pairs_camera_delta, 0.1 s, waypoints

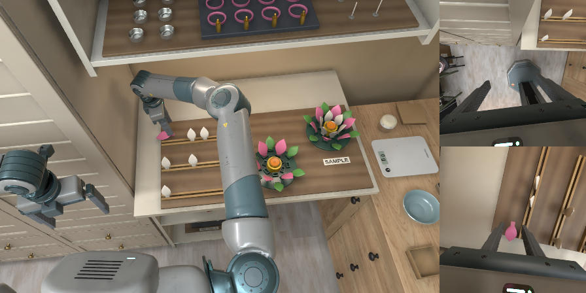R -200 -79 1271, 18 48 86, 19 84 -51, 49. L -366 179 838, 4 50 86, 96 -24 10, 128. Base. Camera 1120, -4 -50 -86

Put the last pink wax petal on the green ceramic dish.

R: position x=+1 y=+2 z=+6 rotation rx=+0.5 ry=+0.0 rz=+0.5 | L: position x=+1 y=+0 z=+0 rotation rx=+0.0 ry=+0.0 rz=+0.0 | base forward=-1 left=+0 turn_left=+0.0
